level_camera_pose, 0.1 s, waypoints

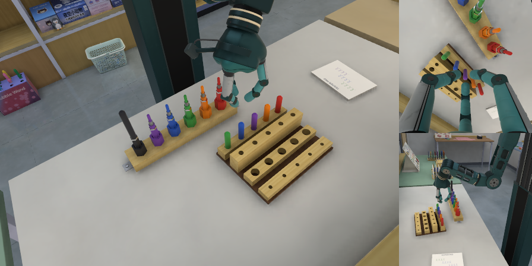R 42 402 433, -1 100 0, 56 0 83, 22, tips 0 -19 152, 16 10 152, -17 10 153. Camera 546, -9 77 64, 99 11 0
R511601358499600500556500583022t500500500i500500500m500500500

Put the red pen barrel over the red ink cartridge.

R520603363500600501543500590021t500501500m501500499
